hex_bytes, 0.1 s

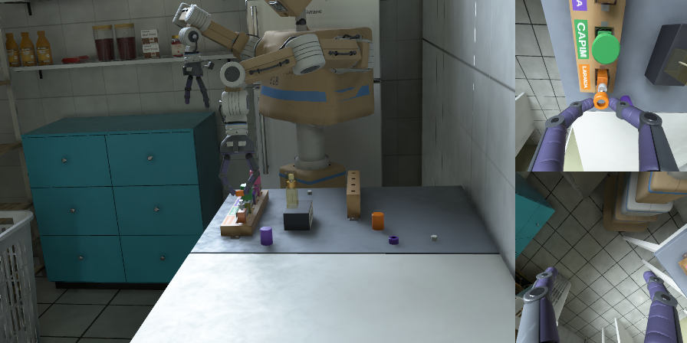R -245 310 2097, 0 100 0, 58 0 -82, 126, tips 0 -74 146, 0 74 147. L -82 465 1481, -3 97 -26, 100 0 -9, 19, tips 0 18 146, 0 -17 146. Base. Camera 581, -2 27 96, 100 7 0

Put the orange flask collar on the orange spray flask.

8008008008008008000008008008008008008007F980A8068058567FEF8B800800800800800800800800800
